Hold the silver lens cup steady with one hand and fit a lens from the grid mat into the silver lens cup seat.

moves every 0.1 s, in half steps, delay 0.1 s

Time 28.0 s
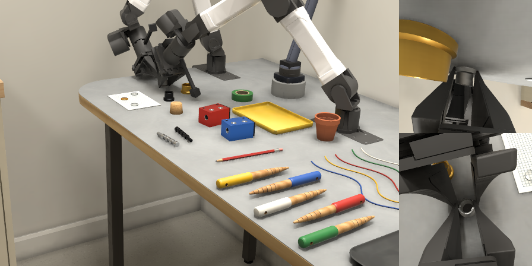C522 R477627689537567435414498449025 L479631690459562567418506443031

hold
R499506506503498502497
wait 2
R500506504
R495496513509498505500
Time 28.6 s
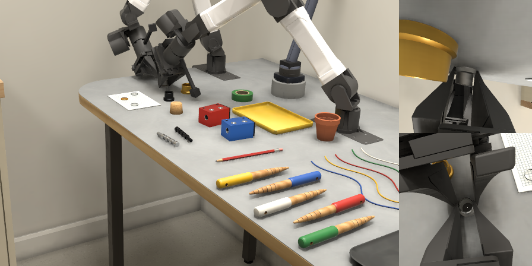C522 R477627690536567435414498449022 L479631690459562566418506443030

R483480530517498510500 L498502499
R473462549528498516500
R467448567540496518500
R471446576548496517500
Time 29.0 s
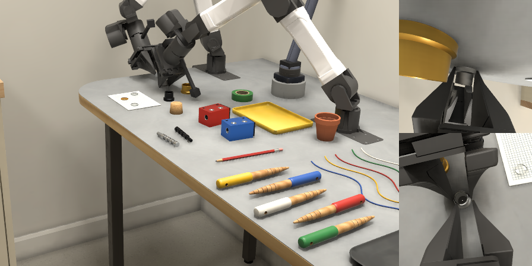C522 R474624692532572438414495450022 L479631690458562566418506443030

R479450578551494515500
R490462570547494510500
R498474556538496505500
R505486540528496499500
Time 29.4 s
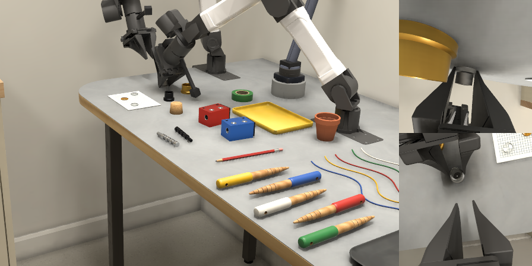C522 R466615702521587455415494448022 L479631690458562566418506443030

hold
hold
hold
R503500506
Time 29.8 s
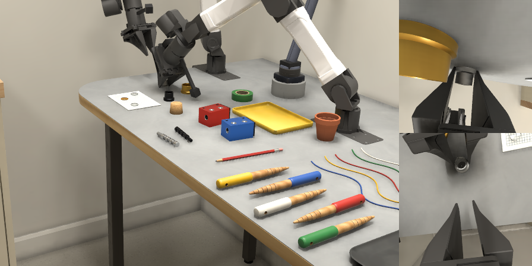C522 R467614705522590463415498447022 L479631690458562566418506443030

L498502499500500500512
hold
hold
hold
